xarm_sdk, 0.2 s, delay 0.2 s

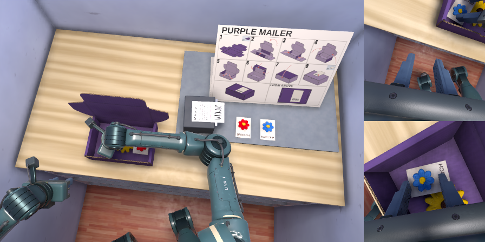R 521 -15 41, 27 28 -92, 71 -70 0, 48. L 425 135 149, 30 -16 -94, -43 -90 2, 33. Base. Camera 193 -166 1026, 29 -12 -95, -40 -91 -1
right.set_servo_cartesian([520.9, -14.5, 40.9, -180.0, -22.7, 45.4])
right.set_gripper_position(370)
left.set_servo_cartesian([425.3, 134.9, 149.3, 179.0, -20.0, -25.2])
left.set_gripper_position(256)
base.move(0.0, 0.0, 0.0)

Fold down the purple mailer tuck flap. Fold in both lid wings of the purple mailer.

right.set_servo_cartesian([490.0, -31.0, 122.6, -180.2, -24.0, 41.9])
right.set_gripper_position(339)
left.set_servo_cartesian([425.1, 134.8, 149.5, 179.1, -20.0, -25.2])
